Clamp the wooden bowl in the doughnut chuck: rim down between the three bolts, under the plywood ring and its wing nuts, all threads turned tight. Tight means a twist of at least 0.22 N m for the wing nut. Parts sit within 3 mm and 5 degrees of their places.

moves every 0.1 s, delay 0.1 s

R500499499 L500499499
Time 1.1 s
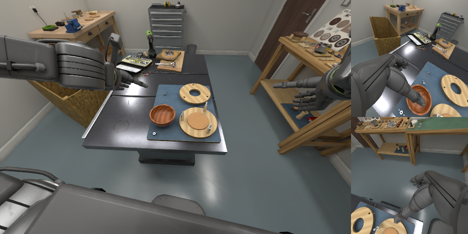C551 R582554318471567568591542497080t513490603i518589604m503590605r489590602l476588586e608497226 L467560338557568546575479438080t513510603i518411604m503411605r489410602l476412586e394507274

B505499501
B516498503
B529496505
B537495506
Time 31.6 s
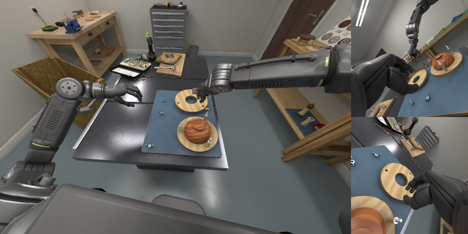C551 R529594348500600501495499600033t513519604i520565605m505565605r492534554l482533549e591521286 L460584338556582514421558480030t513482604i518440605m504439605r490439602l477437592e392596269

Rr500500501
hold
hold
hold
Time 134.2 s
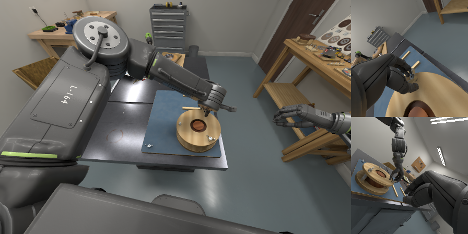C551 R592584313453582533434442548005t513531604i517548605m503549605r489549603l477551592e629554216 L537602342502600502481503402027t513480605i518441606m504441605r490440602l477438592e461526317

L460475492499498500500
L441484490499497501500e449482495
L429493489499496501500e441486493
L423499490499496501500e436490490
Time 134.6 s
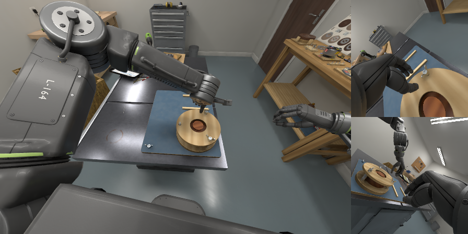C551 R592584313453582533434442548005t513531604i517548605m503549605r489549603l477551592e629554216 L524594340502600502483502401027t513480605i518441606m504440605r490440602l477438592e446520316

L421501491499495501500e432496487
L421502493499495501500e430500482
L422503492498495502500e429504477
L424505486e430509472
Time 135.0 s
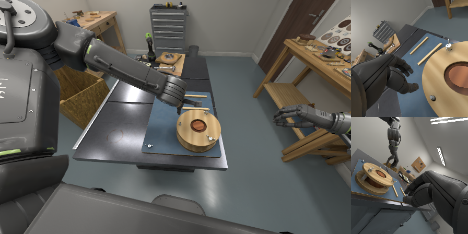C551 R592584313453582533434442548005t513531604i517548605m503549605r489549603l477551592e629554216 L499594338502600502488502401027t513480605i518441606m504440605r490440602l477438592e423519310

L430510479499497502500e435514470
L446523477499498501500e453520479
L464537480499498501500e473525493
L481541487e491524504
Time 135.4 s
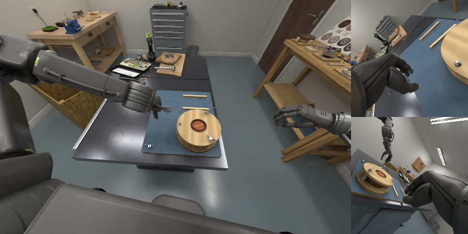C551 R593584313453582533434442548005t513531604i517548605m503549605r489549603l477551592e630554217 L478599332500600501491501400027t513480605i518441606m504440605r490440602l477438592e406525303

L492536494
L497522498
hold
hold
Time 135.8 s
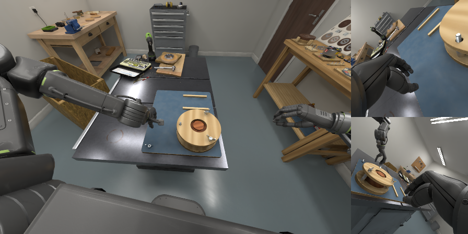C551 R592584313453582533434442548005t513531604i517548605m503549605r489549603l477551592e629554216 L475609330500600500492500400027t513480605i518441606m504440605r490440602l477438592e405530305

hold
L499500499
hold
B496500500
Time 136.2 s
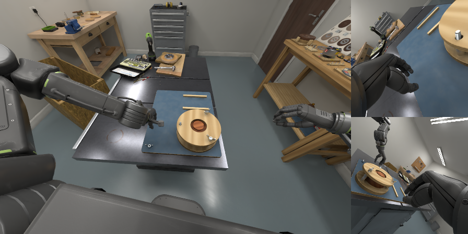C551 R593584313453582533434442548005t513531604i517548605m503549605r489549603l477551592e629554217 L475610330500600500492500400027t513480605i518441606m504440605r490440602l477438592e405530305

B483500500
B468500500
B457500500
B456500499
